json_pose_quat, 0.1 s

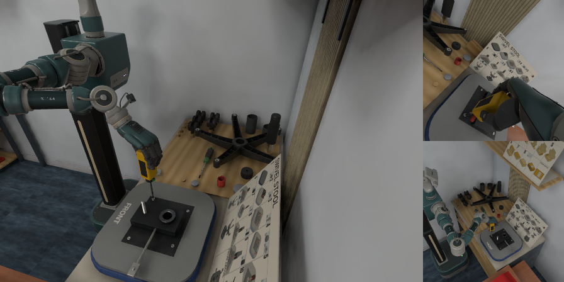R 411 -341 954, 2 -10 -100, 100 0 2, 34, tips 27 24 124, 20 74 126, 4 71 126, -13 68 120, -28 87 110. Base. Camera 741 -842 1429, -20 80 -57, 97 25 2
{"arm": {"position": [0.411, -0.341, 0.954], "rotation": [0.040, 0.708, 0.704, -0.028], "gripper": 0.034, "thumb": [0.027, 0.024, 0.124], "index": [0.020, 0.074, 0.126], "middle": [0.004, 0.071, 0.126], "ring": [-0.013, 0.068, 0.120], "little": [-0.028, 0.087, 0.110]}, "base": [0.000, 0.000, 0.000]}

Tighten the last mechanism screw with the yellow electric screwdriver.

{"arm": {"position": [0.410, -0.342, 0.951], "rotation": [0.038, 0.708, 0.704, -0.030], "gripper": 0.019, "thumb": [0.024, 0.060, 0.109], "index": [0.020, 0.050, 0.119], "middle": [0.005, 0.060, 0.122], "ring": [-0.012, 0.065, 0.120], "little": [-0.028, 0.088, 0.110]}}
